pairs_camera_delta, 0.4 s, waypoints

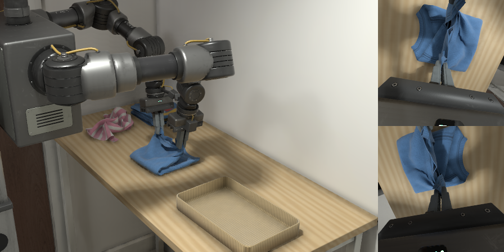R -26 60 1778, -15 83 53, 82 -20 54, 5. L -103 15 1879, 9 97 22, -82 19 -53, 4. Base. Camera 867, 0 -91 -41

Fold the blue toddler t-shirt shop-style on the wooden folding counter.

R: position x=+13 y=+15 z=+21 rotation rx=-4.5 ry=-2.6 rz=+5.8 grip=-5 | L: position x=+12 y=+14 z=+21 rotation rx=-4.1 ry=-2.9 rz=+5.8 grip=-4 | base forward=+0 left=+0 turn_left=+0.0
